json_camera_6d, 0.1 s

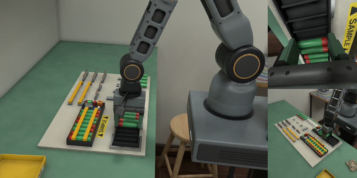R -17 105 940, -5 89 45, -100 -8 5, 64. Base. Camera 559, 5 -89 -45
{"arm": {"position": [-0.017, 0.105, 0.940], "rotation": [-0.081, 0.442, -0.893, -0.995, -0.083, 0.049], "gripper": 0.064}, "base": [0.000, 0.000, 0.000]}

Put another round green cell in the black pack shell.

{"arm": {"position": [-0.017, 0.105, 0.940], "rotation": [-0.081, 0.442, -0.893, -0.995, -0.083, 0.049], "gripper": 0.079}, "base": [0.000, 0.000, 0.000]}
